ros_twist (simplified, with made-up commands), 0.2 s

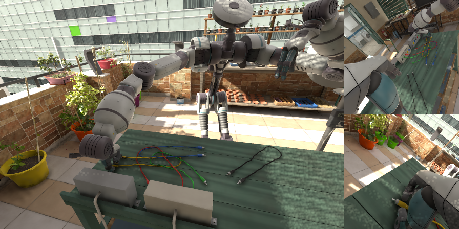R 659 -728 -1, 0 0 -100, -100 8 0, 9, tips 24 37 134, 26 79 135, 9 55 93. L 588 73 392, -1 1 -100, -58 82 1, 119, tips 22 14 152, 30 -130 154, 6 -130 154. Base. Camera 1233 -474 568, -88 6 -47, 9 100 -4

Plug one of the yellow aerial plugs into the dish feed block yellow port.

right_twist: {linear: {x: 0.000, y: 0.000, z: 0.000}, angular: {x: 0.00, y: 0.00, z: 0.00}}
right_gripper: {position: 0.002}
right_thumb: {thumb_x: -0.005, thumb_y: 0.020, thumb_z: 0.000}
right_index: {index_x: 0.000, index_y: -0.020, index_z: 0.000}
right_middle: {middle_x: 0.000, middle_y: 0.000, middle_z: 0.000}
left_twist: {linear: {x: 0.000, y: 0.000, z: 0.000}, angular: {x: 0.00, y: 0.00, z: 0.00}}
left_gripper: {position: 0.119}
left_thumb: {thumb_x: 0.000, thumb_y: 0.000, thumb_z: 0.000}
left_index: {index_x: 0.000, index_y: 0.000, index_z: 0.000}
left_middle: {middle_x: 0.000, middle_y: 0.000, middle_z: 0.000}
cmd_vel: {linear: {x: 0.000, y: 0.000}, angular: {z: 0.00}}
